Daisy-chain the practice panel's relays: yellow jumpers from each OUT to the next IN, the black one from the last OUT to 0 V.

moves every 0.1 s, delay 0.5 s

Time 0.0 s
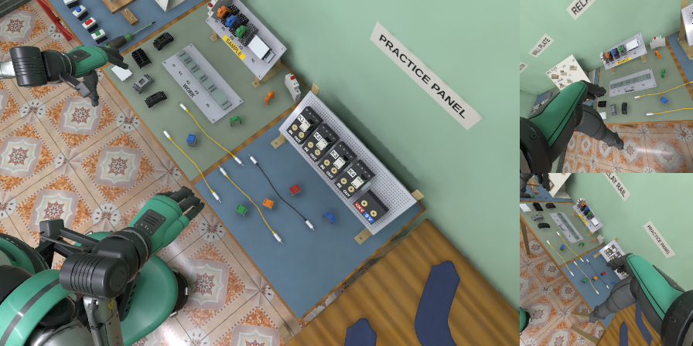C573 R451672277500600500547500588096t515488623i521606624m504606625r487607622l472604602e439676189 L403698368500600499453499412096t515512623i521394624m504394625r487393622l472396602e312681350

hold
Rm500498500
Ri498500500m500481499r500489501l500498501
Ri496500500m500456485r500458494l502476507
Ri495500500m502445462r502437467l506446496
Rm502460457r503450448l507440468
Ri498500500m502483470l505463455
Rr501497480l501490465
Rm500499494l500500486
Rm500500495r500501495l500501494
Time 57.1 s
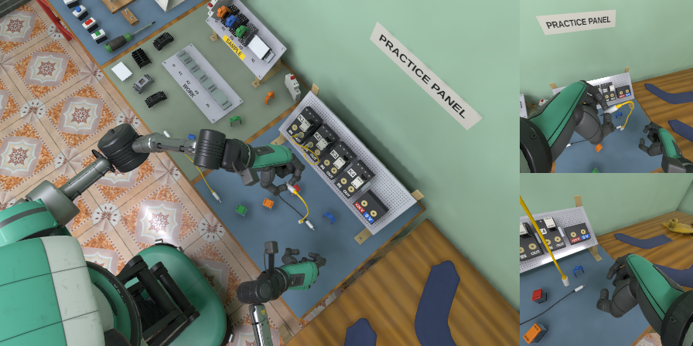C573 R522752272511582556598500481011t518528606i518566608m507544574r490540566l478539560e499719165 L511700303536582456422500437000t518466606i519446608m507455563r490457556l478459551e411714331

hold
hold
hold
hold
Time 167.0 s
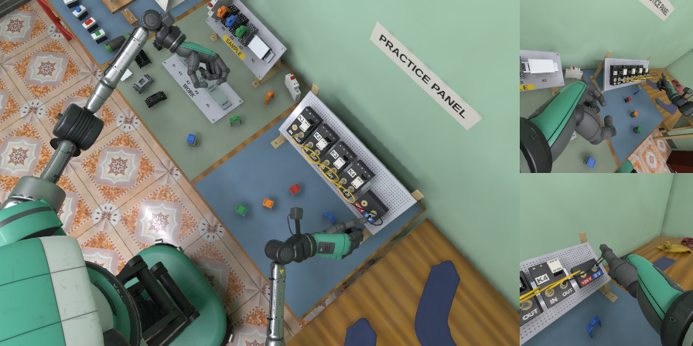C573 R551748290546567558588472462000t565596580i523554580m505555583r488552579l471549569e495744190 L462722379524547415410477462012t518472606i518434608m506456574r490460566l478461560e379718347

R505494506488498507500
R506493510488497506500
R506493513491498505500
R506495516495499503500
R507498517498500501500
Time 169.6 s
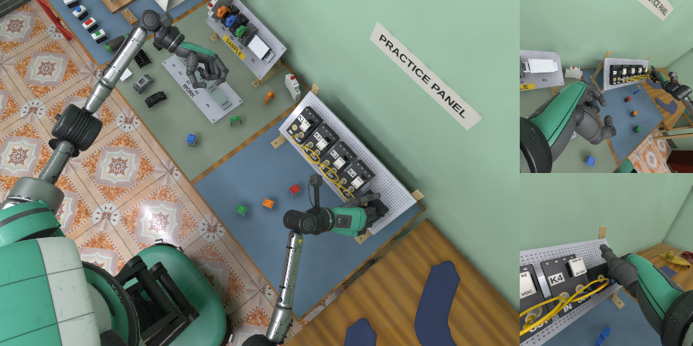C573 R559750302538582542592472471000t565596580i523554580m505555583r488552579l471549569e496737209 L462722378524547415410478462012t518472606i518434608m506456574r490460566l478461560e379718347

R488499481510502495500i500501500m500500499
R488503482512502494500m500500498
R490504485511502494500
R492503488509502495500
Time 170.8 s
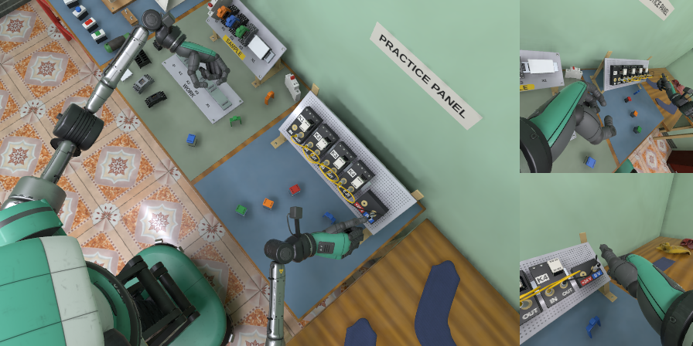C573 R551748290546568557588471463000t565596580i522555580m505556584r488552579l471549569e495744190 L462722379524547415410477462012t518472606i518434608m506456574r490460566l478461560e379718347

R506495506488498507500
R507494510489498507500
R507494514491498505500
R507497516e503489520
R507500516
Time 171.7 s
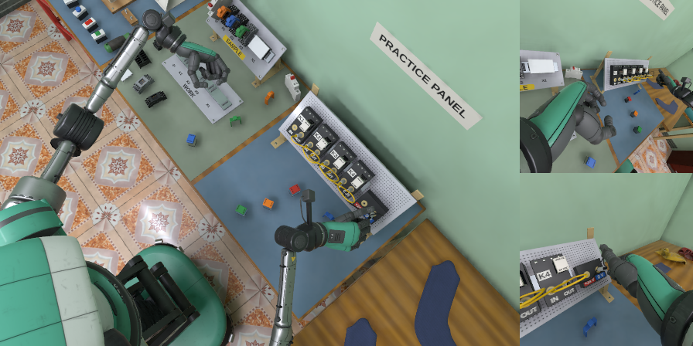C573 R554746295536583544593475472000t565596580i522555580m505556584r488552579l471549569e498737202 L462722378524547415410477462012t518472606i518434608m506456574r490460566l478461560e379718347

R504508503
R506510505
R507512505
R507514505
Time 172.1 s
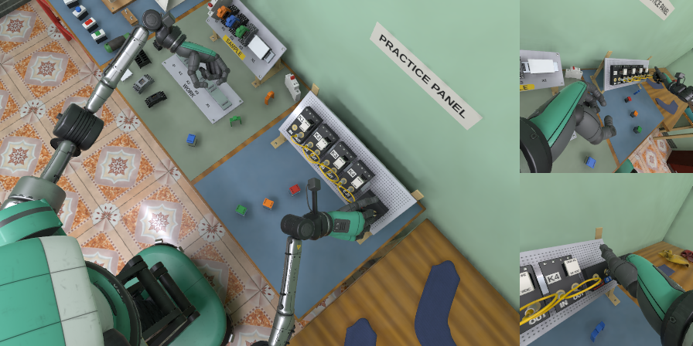C573 R558748300535583543593475472000t565596580i522555580m505555584r488552579l471549569e497737206 L462722378524547415410477462012t518472606i518434608m506456574r490460566l478461560e379718347

R507514504m500500503
R506513504
R505512503
R505510502
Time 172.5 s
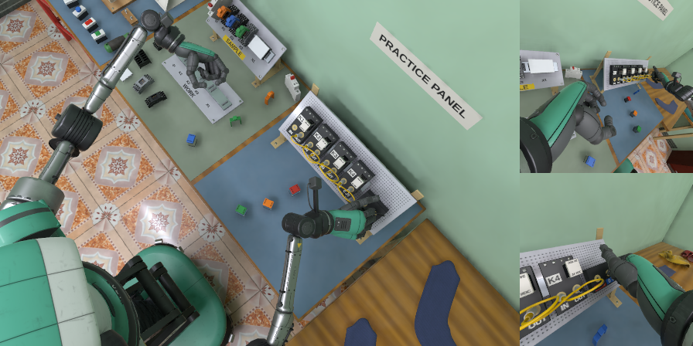C573 R559749301537582543592473471000t565596580i522555580m505555582r488552579l471549569e497737207 L462722378524547415410478462012t518472606i518434608m506456574r490460566l478461560e379718347

Rm501500502
hold
hold
hold
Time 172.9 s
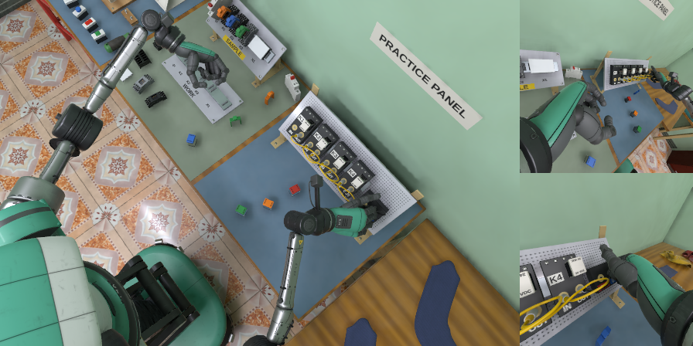C573 R560751302538582543592473471000t565596580i522555580m505555584r488552579l471549569e496737209 L462722378524547415410478462012t518472606i518434608m506456574r490460566l478461560e379718347

R505515497
R506517498m500499500
Rr500500501
Rm500500499
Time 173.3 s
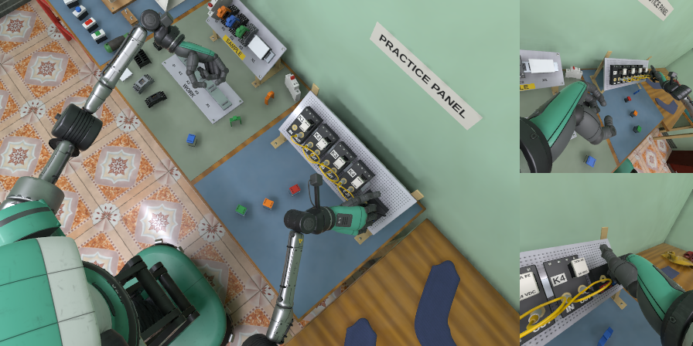C573 R560750304538582543592472472000t565596580i522555580m505555585r488551579l471549569e497737209 L461722379524547415410478462012t518472606i518434608m506456574r490460566l478461560e379718347

Rr500500501
hold
R505514498
R504510497m500500502
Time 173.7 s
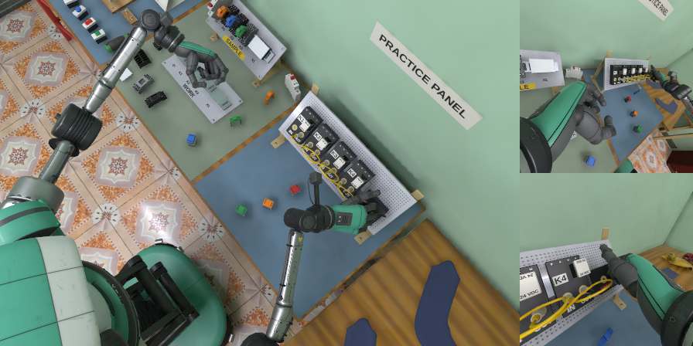C573 R560750304538582542592471472000t565596580i522555580m505555585r488551578l471549569e496737210 L461722378524547415410478462012t518472606i518434608m506456574r490460566l478461560e379718347

R501507496
R497506496r500500499
R491506497m500499501
R485503495
R482500492
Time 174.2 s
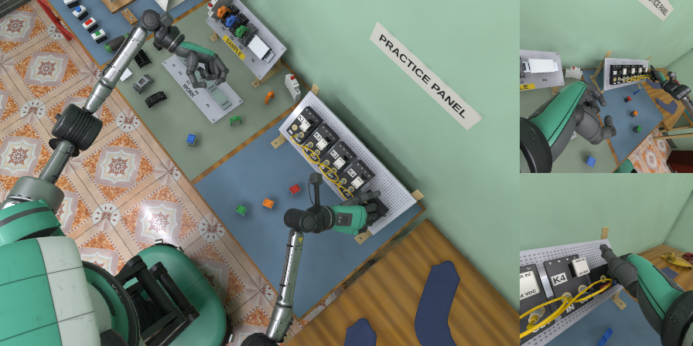C573 R560750303538582542592472472000t565596580i522555580m505555583r488551579l471549569e496737209 L462722378524547415410478462012t518472606i518434608m506456574r490460566l478461560e379718347

R483497487503501501500
R486495483506502498500m500498499e502505478
R492496479510502495500m500500499
R497500478513502494500m500501499
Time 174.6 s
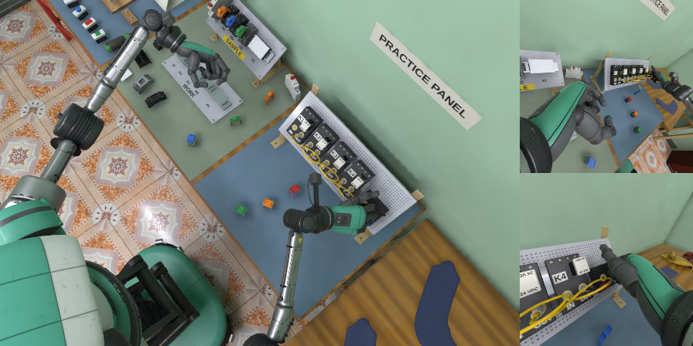C573 R558750303536583543592473473000t565596580i522555580m505557586r488551579l471549569e496738208 L463722379524547415410477462012t518472606i518434608m506456574r490460566l478461560e379718347

R500501481512502494500
R500501485509502495500
R499501492505501498500
R499500498
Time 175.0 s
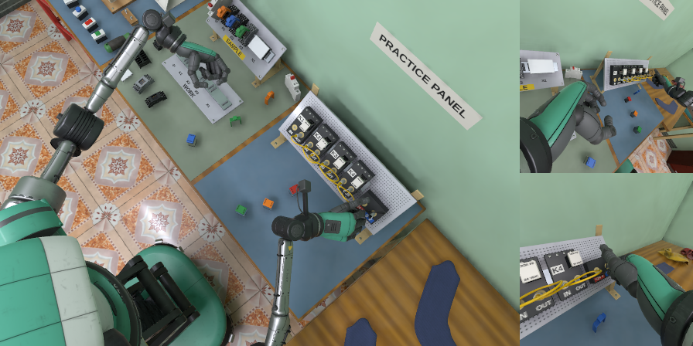C573 R551749297539579547591473470000t565596580i522555580m505554585r488551579l471549569e497740199 L462722378524547415410477462012t518472606i518434608m506456574r490460566l478461560e379718347

R500500500500500500500
hold
hold
R497500504500500499500
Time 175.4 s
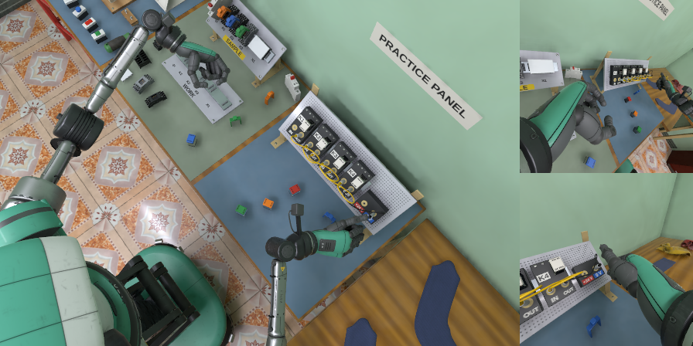C573 R551748290546568557588471463000t565596580i522555580m505555584r488551579l471549569e495743190 L462722378524547415410477462012t518472606i518434608m506456574r490460566l478461560e379718347

R492501509499499499500
R485501517498498498500
R479501525497497497500
R475502529496496497500e497501523
R474502529496496497500e497500524
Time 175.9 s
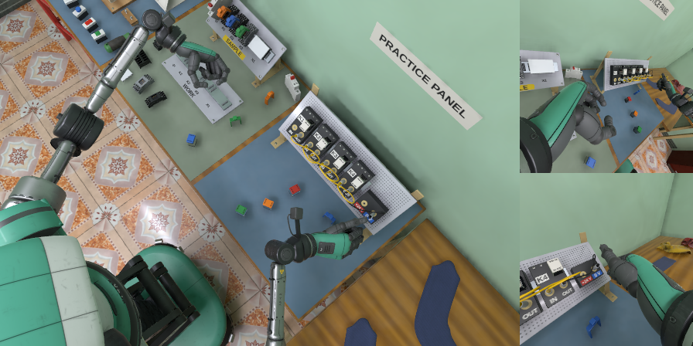C573 R551748290546567558588471463000t565596580i522555580m505555584r488551579l471549569e495744190 L462722378524547415410477462012t518472606i518434608m506456574r490460566l478461560e379718347

R474502529497496497500e495501525
R474502530497496497500e493502526
R475501529497496496500e493501526
R477502527497497497500e493500524
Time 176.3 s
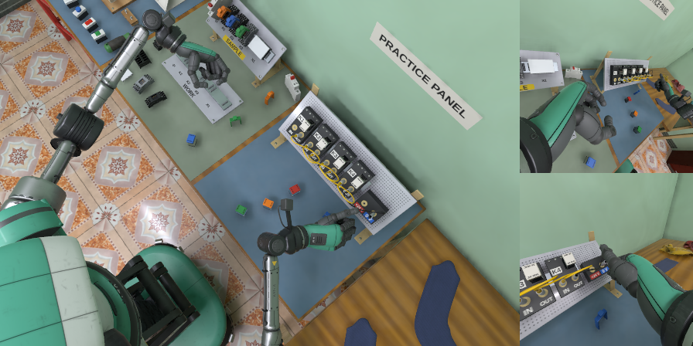C573 R544749299546568557589467467000t565596580i522555580m505555584r488551579l471549569e494745198 L462722378524547415410477462012t518472606i518434608m506456574r490460566l478461560e379718347

R483501520497498498500
R489500512498498499500
R495500505
hold
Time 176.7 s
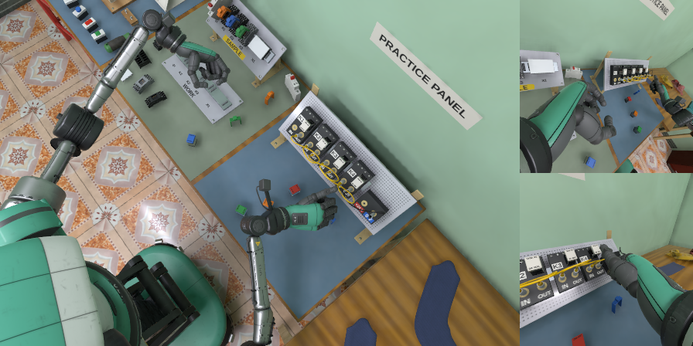C573 R532750312546569556589462474000t565596580i522555580m505555584r488551579l471549569e491745209 L462722378524547415410477462012t518472606i518434608m506456574r490460566l478461560e379718347

hold
hold
R501499500498499500500
R502497500495499501500
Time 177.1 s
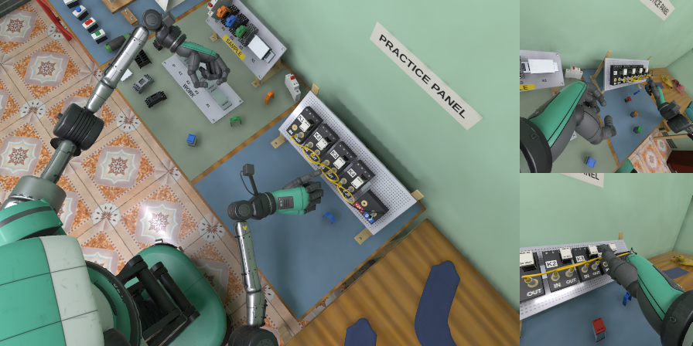C573 R526750319546569555588458478000t565596580i522555580m505555584r488551579l471549569e489745215 L462722379524547415410477462012t518472606i518434608m506456574r490460566l478461560e379718347

R505494500491498502500
R506493501487496503500
R507493503486496503500
R506493506487497503500
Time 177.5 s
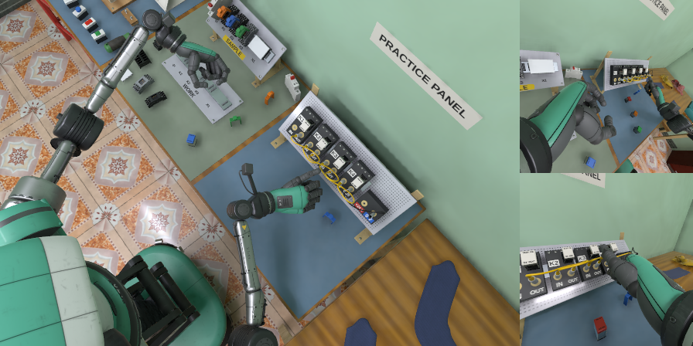C573 R526750320546570555588458480000t565596580i522555580m505555584r488551579l471549569e489745215 L462722379524547415410477462012t518472606i518434608m506456574r490460566l478461560e379718347

R505494511491498502500
R504496516495499501500
R504500516
R504504514
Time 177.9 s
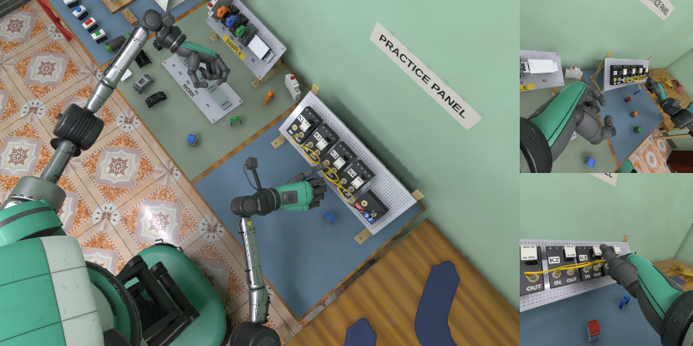C573 R528748320541580544591459491000t565596580i522555580m505555584r488551579l471549569e491741218 L462722378524547415410477462012t518472606i518434608m506456574r490460566l478461560e379718347

R505507510
R506508507
R506509506500499500500
R505510505
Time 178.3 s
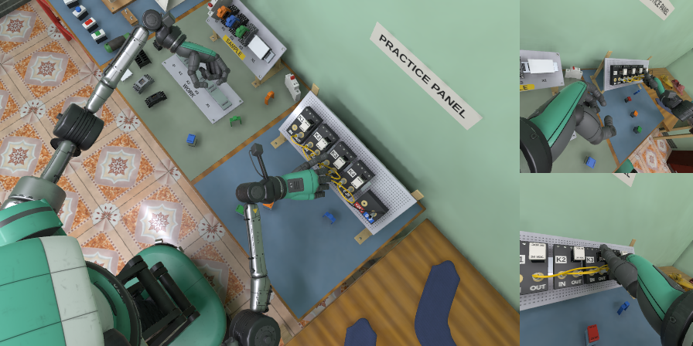C573 R531747326539585537592460496000t565596580i522555580m505555584r488551579l471549569e490736225 L462722378524547415410477462012t518472606i518434608m506456574r490460566l478461560e379718347

R505511503e500498501
R506512503i500499501e500499501
R507514504m500500502e499501502
R507517504
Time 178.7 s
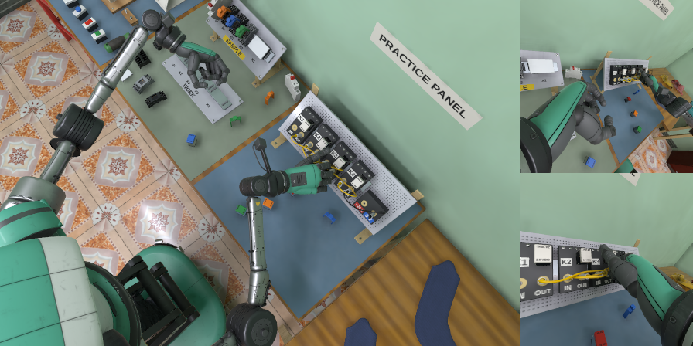C573 R533749329539584538591459496000t565596580i522555580m505556583r488551579l471549569e489736228 L462722378524547415410477462012t518472606i518434608m506456574r490460566l478461560e379718347

R509518504
R509520504m500500504
R510521505
R510521505
